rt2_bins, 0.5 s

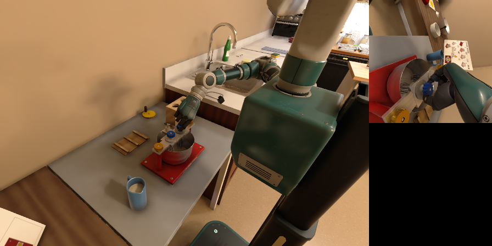R 396 -29 161, 38 22 -90, -50 87 0, 13, tips 15 26 124, 19 63 125, 6 45 63, -10 43 56, -22 42 51. Base. Camera -10 450 627, 51 -63 -58, -75 -66 7

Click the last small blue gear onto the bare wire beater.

0 129 128 134 130 127 128 255 128 128 128 128 128 128 128 128 128 128 128 128 128 128 128 128 128 128
